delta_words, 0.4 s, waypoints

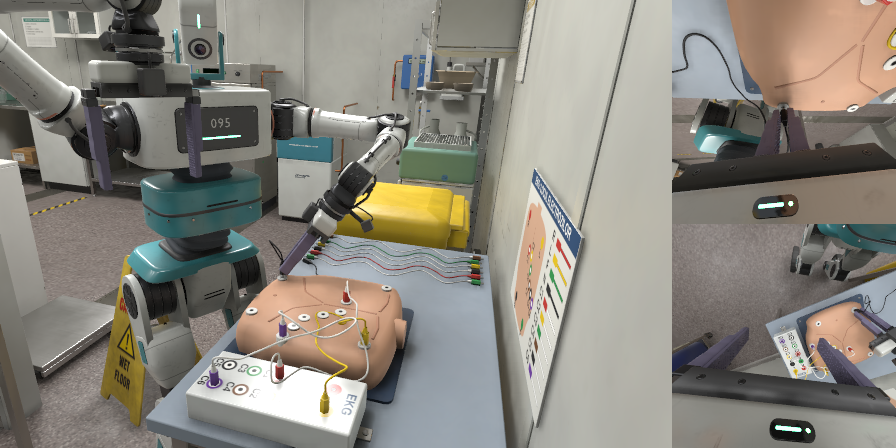R -282 165 663, 0 100 0, 74 0 68, 128. L -99 430 901, -57 82 2, -3 0 -100, 14. Base. Camera 538, 1 34 94, 100 -3 0

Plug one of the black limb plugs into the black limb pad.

R right 0 L right 3 down 13 away 2 tipright 1 close 13 B500500500
